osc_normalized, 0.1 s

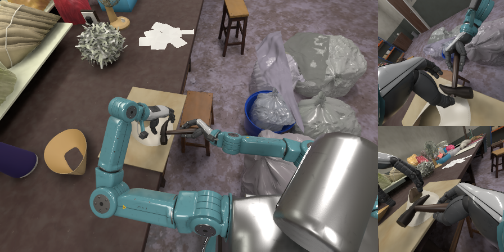R 484 380 59, -23 89 -40, 97 23 -5, 9, tips 15 33 123, 22 61 125, 4 54 123. L 469 454 128, -4 2 -100, -79 61 4, 68, tips 15 -5 124, 21 -89 125, 4 -88 125. Camera 121 248 785, 48 13 -87, 17 -98 -6

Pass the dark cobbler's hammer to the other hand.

[0.000, 0.000, 0.000, 0.000, 0.000, 0.000, 1.00, 0.000, 0.000, 0.000, 0.000, 0.000, 0.000, 0.000, 0.000, 0.000, 0.000, -0.003, -0.061, -0.003, 0.010, 0.007, -0.42, 0.000, 0.000, 0.000, 0.000, 0.000, 0.000, 0.000, 0.000, 0.000]
